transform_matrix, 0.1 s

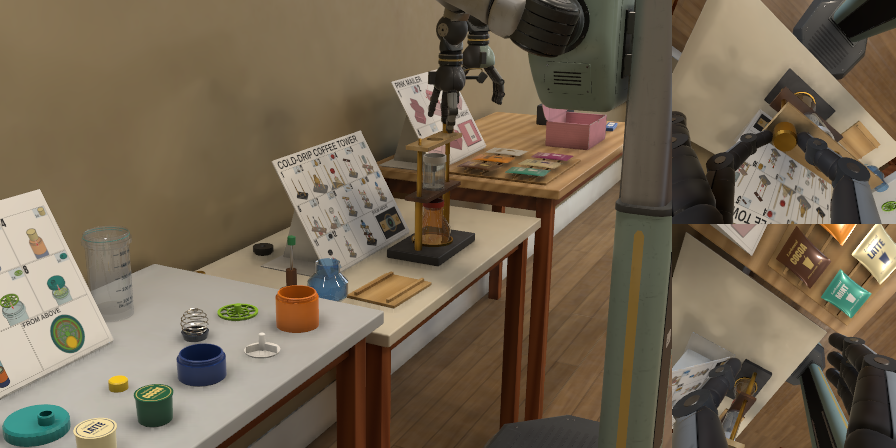R 450 -397 331, -1 0 -100, -79 -62 0, 100, tips 0 -59 145, 23 58 147, 0 58 147, -23 57 147. L 413 -110 308, 1 2 -100, -58 81 1, 26, tips 0 23 145, 23 -102 129, 0 -20 147, -23 -103 129. Base. Camera -481 2008 732, 48 -83 -29, -87 -50 -1
right matrix: 0.618 -0.786 -0.007 0.450 -0.786 -0.618 0.002 -0.397 -0.006 0.005 -1.000 0.331; gripper: 0.100; thumb: 0.000 -0.059 0.145; index: 0.023 0.058 0.147; middle: 0.000 0.058 0.147; ring: -0.023 0.057 0.147
left matrix: -0.813 -0.582 0.009 0.413 -0.582 0.813 0.021 -0.110 -0.020 0.012 -1.000 0.308; gripper: 0.026; thumb: 0.000 0.023 0.145; index: 0.023 -0.102 0.129; middle: 0.000 -0.020 0.147; ring: -0.023 -0.103 0.129
base: 0.000 0.000 0.000

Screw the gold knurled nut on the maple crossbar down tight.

right matrix: 0.618 -0.786 -0.007 0.450 -0.786 -0.618 0.002 -0.397 -0.006 0.004 -1.000 0.330; ring: -0.023 0.058 0.147
left matrix: -0.984 -0.179 0.012 0.412 -0.179 0.984 0.015 -0.110 -0.014 0.012 -1.000 0.308; gripper: 0.006; thumb: 0.000 0.002 0.136; index: 0.023 -0.096 0.135; middle: 0.000 0.011 0.131; ring: -0.023 -0.097 0.134
